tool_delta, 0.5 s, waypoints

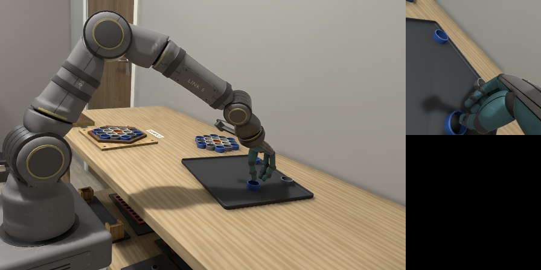R 179 337 809, 0 100 0, 86 0 51, 12, tips 13 27 104, 18 51 105, 3 51 105. Base. Camera 374, 3 28 96, 100 -10 0

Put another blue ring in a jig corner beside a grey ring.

R500501515500500500488t500507500i500492500m500493500 B500500500
